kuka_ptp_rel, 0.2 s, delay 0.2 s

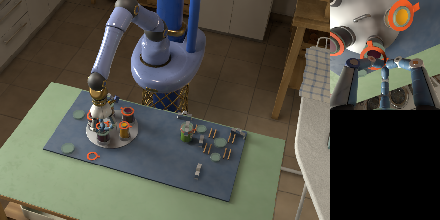R joints 14 37 7 93 2 45 -46, 585 -57 114, 11 8 -99, 80 58 14, 7, tips 0 -12 133, 9 6 132, -9 6 132. Torso joints 536. Base. Camera 1719 542 1537, -67 -20 -72, -31 95 3

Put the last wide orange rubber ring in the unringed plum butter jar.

GRIP(0.0)
